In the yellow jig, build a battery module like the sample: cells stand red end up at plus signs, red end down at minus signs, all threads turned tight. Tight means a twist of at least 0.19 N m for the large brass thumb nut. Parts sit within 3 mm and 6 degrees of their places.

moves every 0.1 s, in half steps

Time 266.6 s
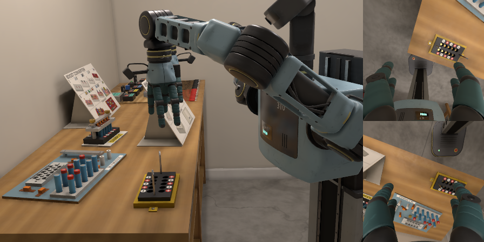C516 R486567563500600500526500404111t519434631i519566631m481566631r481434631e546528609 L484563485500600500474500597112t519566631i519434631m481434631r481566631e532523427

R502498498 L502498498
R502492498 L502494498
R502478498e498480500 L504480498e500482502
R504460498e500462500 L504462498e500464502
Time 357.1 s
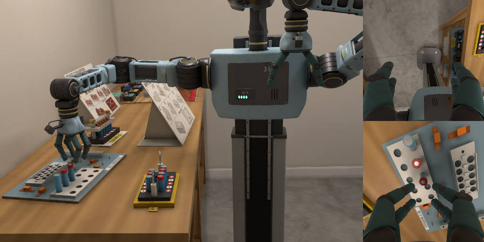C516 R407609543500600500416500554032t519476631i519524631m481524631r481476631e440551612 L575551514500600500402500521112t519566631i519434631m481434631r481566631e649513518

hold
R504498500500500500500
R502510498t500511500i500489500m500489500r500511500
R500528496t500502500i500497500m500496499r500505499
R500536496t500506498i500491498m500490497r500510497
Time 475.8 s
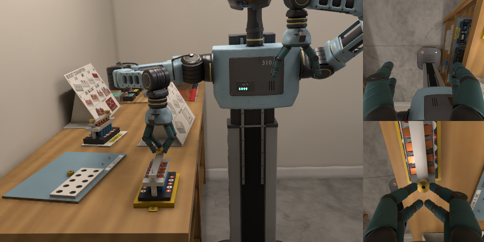C516 R477605542500600500402500520019t519483631i519518631m481510628r481491629e439557608 L586551550500600500400500510112t519566631i519434631m481434631r481566631e659513563

Rt500503499m500504501
Ri500495499m500504501r500496501
hold
Rt500510496i500484494m500490496r500510496
R502500502t500521490i500469483m500475486r500525486
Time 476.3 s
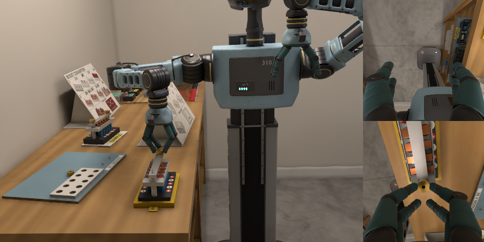C516 R477605542500600500402500521018t519483631i519518631m481512629r481489629e439557608 L586551550500600500400500510112t519566631i519434631m481434631r481566631e659513563

Rt500530483i500457469m500464474r500536473
Ri500457469m500470477r500530476
Rt500530484i500457469
hold
R504498500498514500500
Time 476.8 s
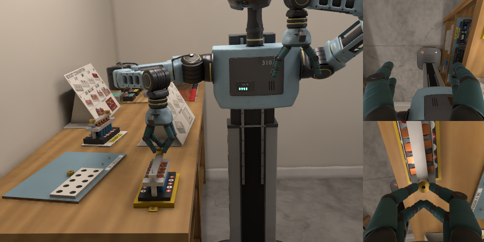C516 R477605542500600500402500521016t519484630i519516631m481505626r481495626e439557608 L586551550500600500400500510112t519566631i519434631m481434631r481566631e659513563

R508498501498538500500
R512498497500572500500e499496488
R517498492500610500500
R519498488500636500500
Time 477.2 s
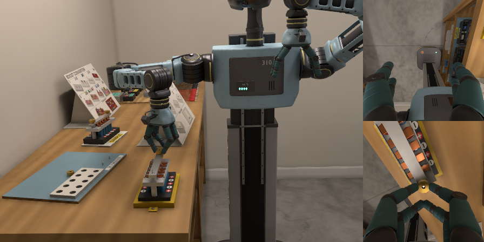C516 R479605541500600500419500559016t519484630i519517631m481505626r481495626e440557606 L586551550500600500400500510112t519566631i519434631m481434631r481566631e659513563

R518498484500652500500
R514498479500658500500
R508498477500660500500
R505498476498660500500
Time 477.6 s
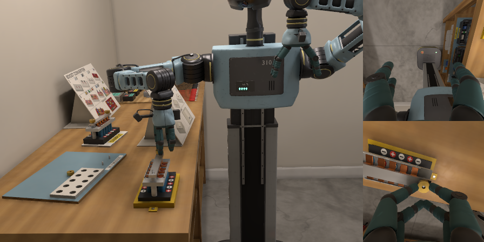C516 R481605538500600501492499600016t518485630i519517631m481505626r481495626e440558602 L586551550500600500400500510112t519566631i519434631m481434631r481566631e659513563

R498498478498662502500
R494498481498646502500
R494498485500620500500
R493498489500594500500
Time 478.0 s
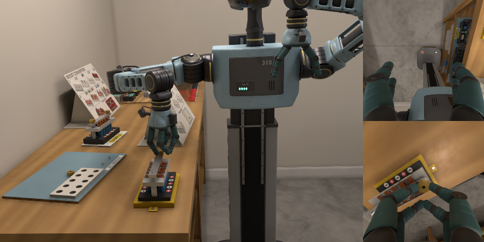C516 R480605534500600500563500578016t518484630i519517631m481505626r481495626e441559600 L586551550500600500400500510112t519566631i519434631m481434631r481566631e659513563

R495498493500580500500
R494498495500570500500
R494498495500562500500
R496498498500548500500e500492496
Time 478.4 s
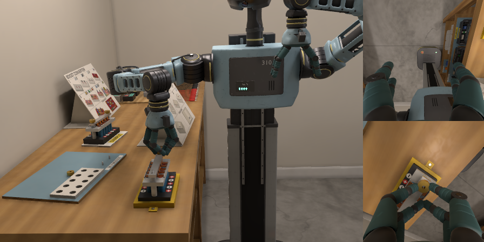C516 R478605533500600500588499548016t518484630i519517631m481505626r481495626e441560599 L586551550500600500400500510112t519566631i519434631m481434631r481566631e659513563

hold
hold
hold
hold
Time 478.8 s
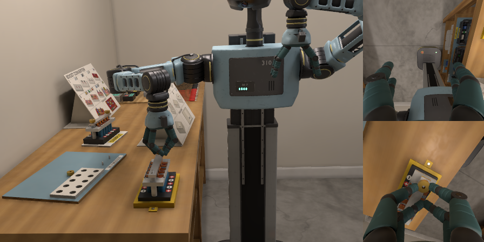C516 R478605533501600500592499540016t518484630i519516631m481505626r481495626e441559599 L585551550500600500400500510112t519566631i519434631m481434631r481566631e659513563

hold
R500498500498520502500
R496498500500542502500
R494498499500560502500
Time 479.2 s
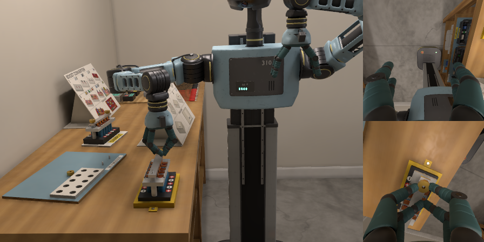C516 R478605533500600500596500528016t518484630i519516631m481505626r481495626e441558599 L586551550500600500400500510112t519566631i519434631m481434631r481566631e659513563

R492498499500566500500
R492498501500568500500
R492498501500568500500
R494496501500562500500
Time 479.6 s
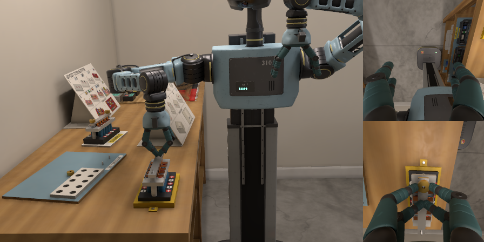C516 R476605533500600500600500492016t518484630i519516631m481505626r481495626e441559600 L586551550500600500400500510112t519566631i519434631m481434631r481566631e659513563

R494496501500554502500
R498498502500536502500
hold
R502498500500508500500
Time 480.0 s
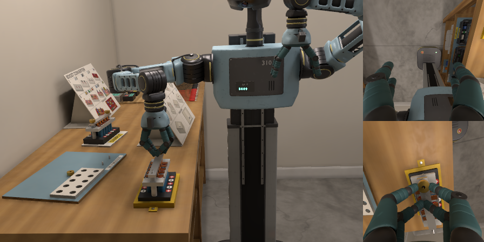C516 R475605533500600500596500473016t518484630i519516631m481505626r481495626e441559600 L586551550500600500400500510112t519566631i519434631m481434631r481566631e659513563

hold
hold
R500496502498520500500t501529484i500456468
R498496504498540500500
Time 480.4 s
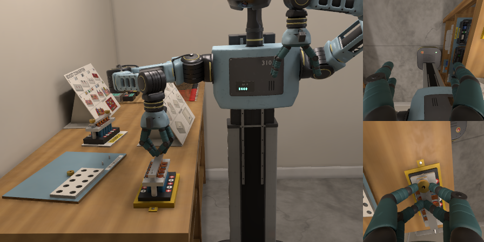C516 R475605533500600500595500468016t518484630i519516631m481505626r481495626e441559601 L586551550500600500400500510112t519566631i519434631m481434631r481566631e659513563

R493498505500556500500
R493498505500562500500
R495498506500560502500
R495498506500552502500
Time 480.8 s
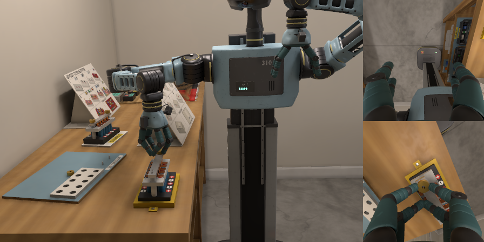C516 R473605534500600500580500440016t518484630i519516631m481505626r481495626e440558602 L586551550500600500400500510112t519566631i519434631m481434631r481566631e659513563

R498498504500536500500
R500498502500520500500
hold
hold
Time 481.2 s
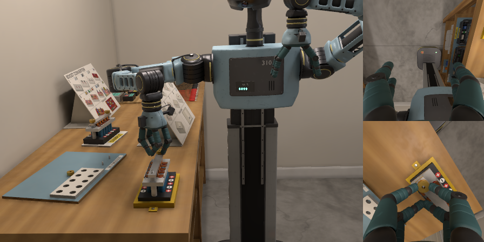C516 R473605534500600500573500431016t518484630i519516631m481505626r481495626e440558603 L586551550500600500400500510112t519566631i519434631m481434631r481566631e659513563

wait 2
R502496500t500516493i500475487m500484490r500516490
Rt500501500i500501500m500499500r500499500
Rt500498500i500502500m500502500r500498500
Rt500496500i500504500m500504500r500496500
R504496502t501494500i500506500m500510502r500490502
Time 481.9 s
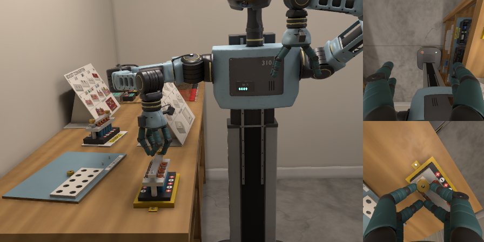C516 R473605534500600500572500431023t518480630i519520631m481508627r481492627e440558603 L586551550500600500400500510112t519566631i519434631m481434631r481566631e659513563

Rt501493500i500506500m500512503r500488503
Rt501497500i500503500m500512503r500488503
R502498502500496500500i500501500m500509502r500491502
R504498500500480500500
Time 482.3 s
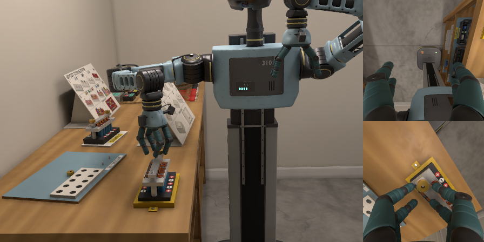C516 R473604534500600500573500432032t519476630i519524631m481521630r481479630e440558603 L586551550500600500400500510112t519566631i519434631m481434631r481566631e659513563

R506500499500458500500m500504501
R511498495500428500500t500500501r500498501
R517498494500402500500
R521498496500386500500
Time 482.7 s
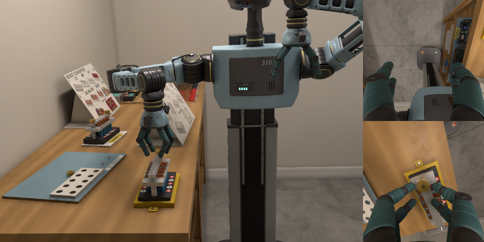C516 R475604533500600500594500465032t519476631i519524631m481523631r481476631e441559601 L586551550500600500400500510112t519566631i519434631m481434631r481566631e659513563

R520498498500384500500
R516498500500414500500
R510498501500450500500
hold
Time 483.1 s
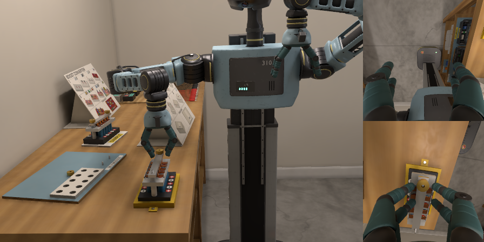C516 R477604532500600500600500509032t519476631i519524631m481524631r481476631e441559599 L586551550500600500400500510112t519566631i519434631m481434631r481566631e659513563

hold
hold
hold
R502500502t500506500i500495500m500496501r500505500
hold
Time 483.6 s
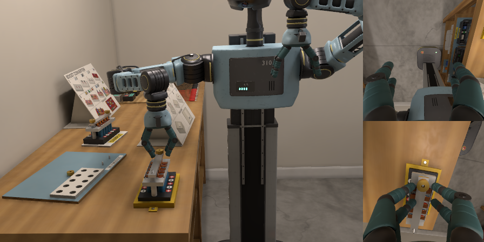C516 R477604533500600500599500511027t519479631i519522631m481522631r481478631e441559599 L586551550500600500400500510112t519566631i519434631m481434631r481566631e659513563

Rt500506500m500496500r500505500
R502500502t500501500r500502500
Rt500505498i500494498m500493498r500506498
Rt500510496i500487495m500486495r500514495
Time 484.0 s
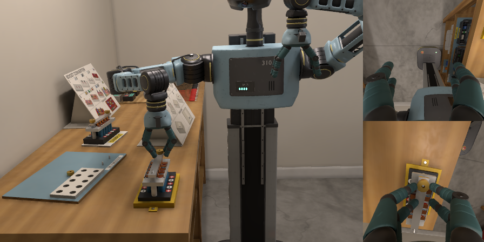C516 R477605533500600500599500511020t519482631i519518630m481517630r481483630e441559599 L586551550500600500400500510112t519566631i519434631m481434631r481566631e659513563

Rt500515494i500479491m500479491r500521491
Rt500515494
Ri500480492m500489495
Rt500513495i500482493m500493497r500506497
Rt500512496i500484494m500495498r500505498
Rt500511497i500485495m500496499r500504499
Rt500518492i500474488m500486493r500514493
R502500502t500528485i500462475m500473481r500526481
Rt500531482i500459471m500471477r500529477
Ri500458470m500470477r500530477
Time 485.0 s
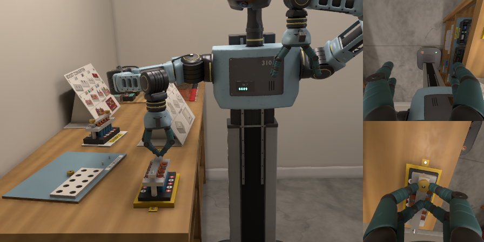C516 R477605533500600500599500511016t519484630i519516630m481505626r481495626e441559600 L586551550500600500400500510112t519566631i519434631m481434631r481566631e659513563

R504498502
hold
R502498502500512502500
R498498502500532502500
R494498501500550502500
R494498503500556500500
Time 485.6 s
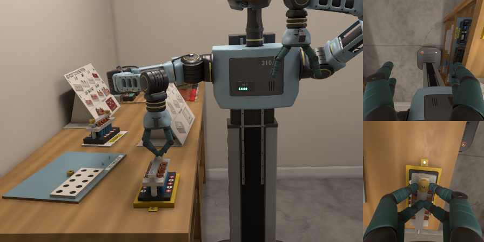C516 R476605533500600500600500498016t518484630i519516630m481505626r481495626e441559600 L586551550500600500400500510112t519566631i519434631m481434631r481566631e659513563

R496498504498548500500
R498498502
hold
hold
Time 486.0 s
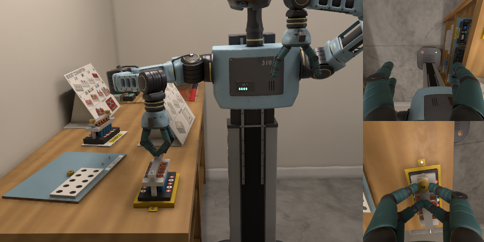C516 R475605533500600500598500479016t518484630i519517630m481505626r481495626e441559601 L586551550500600500400500510112t519566631i519434631m481434631r481566631e659513563

hold
hold
R504498500500492500500t500516493i500476488m500484490r500516490e500494496
R506496501500480500500t500499500i500499500m500499500r500499500
R508496501500472500500t500498500i500502500m500502500r500498500
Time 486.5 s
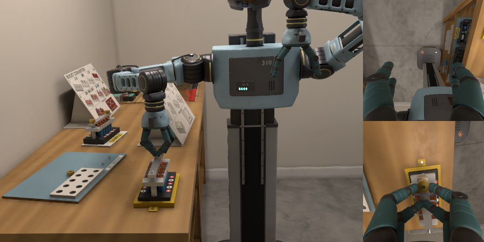C516 R475605533500600500598500482018t518483630i519517630m481505627r481494627e441559601 L586551550500600500400500510112t519566631i519434631m481434631r481566631e659513563

R508498501500470500500t500496500i500504500m500504500r500496500
R506498501500476500500t500491500i500510500m500513502r500487502
R504496502500484502500t501490500m500516503r500485503
R504478502t501494500i500506500m500515503r500486503
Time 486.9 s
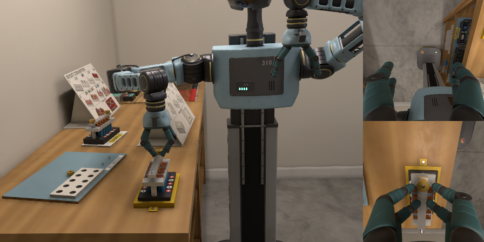C516 R476605532500600500600500497034t518474630i519525631m481516628r481484629e441559600 L586551550500600500400500510112t519566631i519434631m481434631r481566631e659513563

R500460504500494500500i500502500m500510502r500490502
R479458508500488500500m500506501
R452470513500476500500t500501501r500496501
R419484522500460500500m500502501
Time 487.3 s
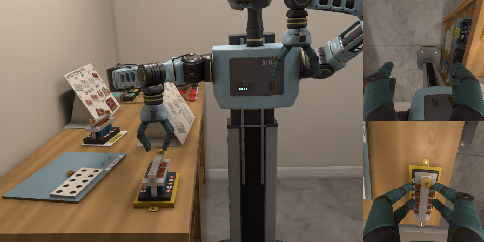C516 R474599533500600500600500503038t519472631i519527631m481525630r481475631e441557601 L586551550500600500400500510112t519566631i519434631m481434631r481566631e659513563

R390496529500448500500
R369508536500436500500
R357518541500430502500
R350526544500426502500
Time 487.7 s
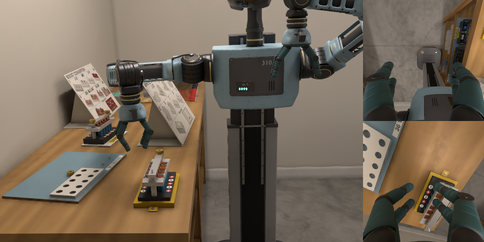C516 R455600538501600500594499534038t519473631i519527631m481527631r481473631e439555612 L586551550500600500400500510112t519566631i519434631m481434631r481566631e659513563

R346534546500424502500
R344538546500424502500
R344544548500424502500
R342548548500424504500
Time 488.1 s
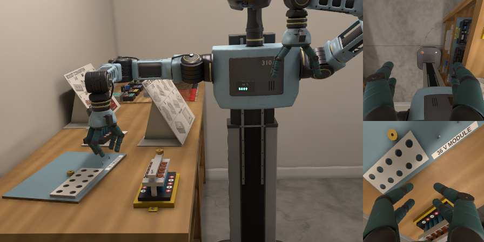C516 R430606545502600500572499569037t519473631i519527631m481527631r481473631e439552621 L586551550500600500400500510112t519566631i519434631m481434631r481566631e659513563

R344554550500424504500
R348560548500428504500
R358562545500432504500
R381560540500442504500
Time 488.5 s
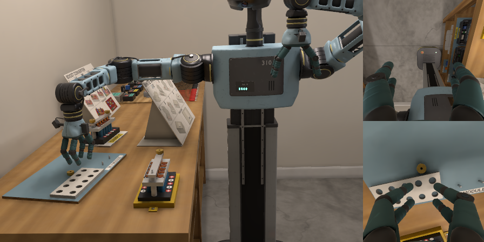C516 R405615552501600500539499592037t519473631i519527631m481527631r481473631e439553620 L586551550500600500400500510112t519566631i519434631m481434631r481566631e659513563

R408554532500454504500
R442536520500472504500
R471518511
hold
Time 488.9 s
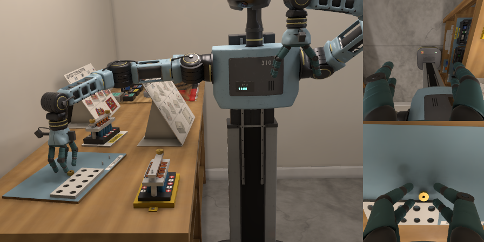C516 R393622556500600500520500598037t519473631i519527631m481527631r481473631e439556617 L585551550500600500400500510112t519566631i519434631m481434631r481566631e659513563

R500500502500498502500
hold
hold
hold
R504516500t500506500i500490500m500495500r500510500
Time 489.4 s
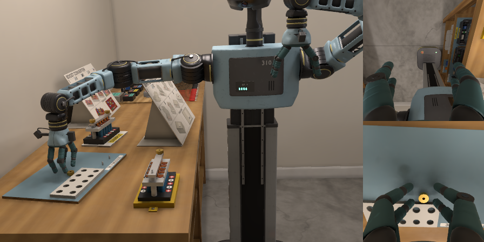C516 R393622556500600500520500598037t519473631i519527631m481527631r481474631e439556616 L586551550500600500400500510112t519566631i519434631m481434631r481566631e659513563

R504532500
R504532502t500506500i500496500m500495500r500505500
Rt500506500i500496500m500495500r500504500
Rm500495500
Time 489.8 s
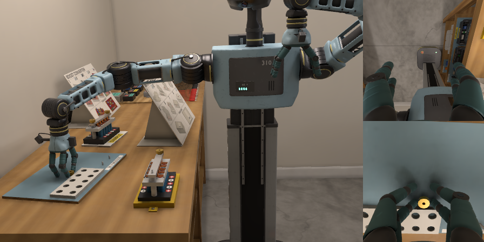C516 R393627556500600500520500598021t519481631i519519631m481521631r481482631e439557616 L586551550500600500400500510112t519566631i519434631m481434631r481566631e659513563

Rt500502499m500497499r500503499
Rt500506497i500491497m500490496r500510496
R502498500t500501500i500499500m500497500r500501500
R502490500m500497501
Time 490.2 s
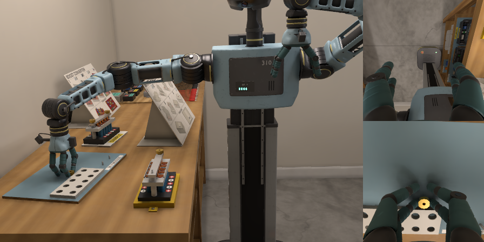C516 R393627556500600500520500598013t519485630i519514630m481519631r481482631e439557616 L586551550500600500400500510112t519566631i519434631m481434631r481566631e659513563

R502482500m500497500r500501500
R502470502m500496500r500502500
R506460501498498500500m500496499
R523444492500482500500m500495499r500503500
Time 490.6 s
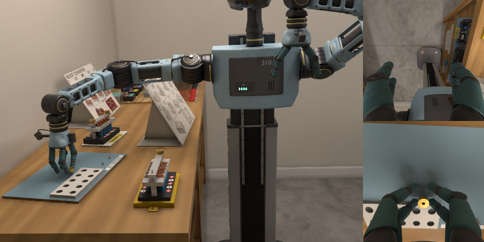C516 R393623556500600500519500598016t519484631i519516631m481518632r481481632e439556617 L586551550500600500400500510112t519566631i519434631m481434631r481566631e659513563

R546430479500462500500
R576414464500438500500r500504499
R598404452500418500500r500505499
R615404444500402500500m500495498r500505498
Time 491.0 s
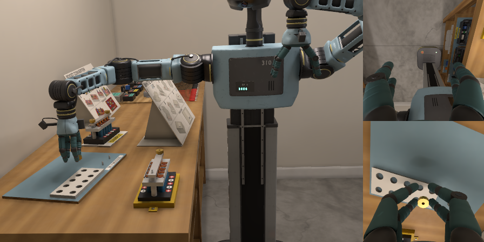C516 R405610550499600500485500599016t519484631i519516631m481518632r481481632e439553619 L586551550500600500400500510112t519566631i519434631m481434631r481566631e659513563

R623410437500392500500r500506498
R626424433500386498500
R626438429500384498500r500506498
R624450427502384498500e505510434 Le498498500
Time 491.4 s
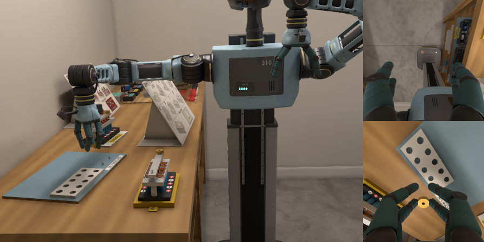C516 R424598539499600500431500572016t519484631i519516631m481518631r481482632e439554614 L586551550500600500400500510112t519566631i519434631m481434631r481566631e659513563

R625460423500384498500r500507498
R623464421500384500500m500494498
R621468418500382500500
R619476418500384500500r500507498
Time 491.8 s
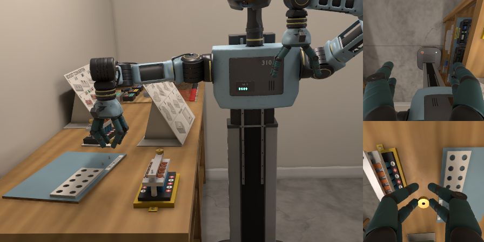C516 R443593526499600500401499516016t519484631i519516631m481518631r481482632e440556602 L586551550500600500400500510112t519566631i519434631m481434631r481566631e659513563

R620484414500384500500m500493498r500507498
R620498410500384498500r500508497
R618510410500384500500
R616528412498390498500
